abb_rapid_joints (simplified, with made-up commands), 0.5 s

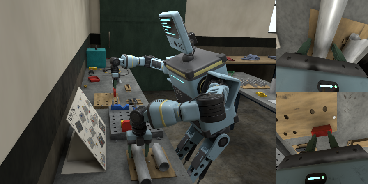R joints 104 80 -78 92 -91 92 14, 448 -544 106, 0 0 -100, -6 -100 0, 38. L joints 126 55 -118 105 -87 70 -49, 484 313 34, 0 -1 -100, -99 12 0, 69. Torso joints 435. Base. Camera 742 1139 649, -27 -91 -33, -96 27 4
T_ROB_R: MoveAbsJ [104.3,80.2,-78.4,91.6,-91.4,92.5,14.5], v10, fine, tool0;
T_ROB_R: g_MoveTo 37.5;
T_ROB_L: MoveAbsJ [126.1,54.8,-118.5,104.7,-87.1,70.4,-49.2], v10, fine, tool0;
T_ROB_L: g_MoveTo 69.0;
Set_torso [434.6];
Set_base [0.0,0.0,0.0];

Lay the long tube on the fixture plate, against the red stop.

T_ROB_L: MoveAbsJ [126.1,54.8,-118.5,104.7,-87.1,70.4,-49.1], v10, fine, tool0;
T_ROB_L: g_MoveTo 10.6;
Set_base [0.0,-0.1,0.0];
